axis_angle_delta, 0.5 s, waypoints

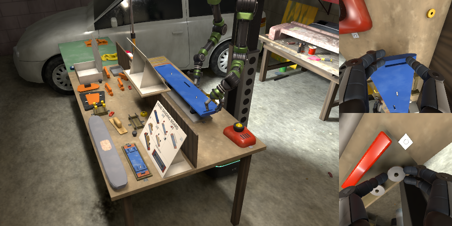R 233 -111 7, -1 0 -100, -64 -77 1, 30, tips 0 -24 129, 12 23 131, -12 23 131. L 426 457 151, 14 -12 -98, 97 -18 16, 44, tips 0 32 145, 12 -30 146, -12 -30 146. Base. Camera 1306 1803 1154, -33 -77 -54, -92 40 -1

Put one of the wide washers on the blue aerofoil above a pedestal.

right gripper: 2.2; thumb: 0.0 0.5 -0.2; index: 0.0 -0.4 -0.1; middle: 0.0 -0.4 -0.1
left position: 0.0 0.0 0.0; gripper: 4.4; thumb: 0.0 0.1 0.0; index: 0.0 0.0 0.0; middle: 0.0 0.1 0.0
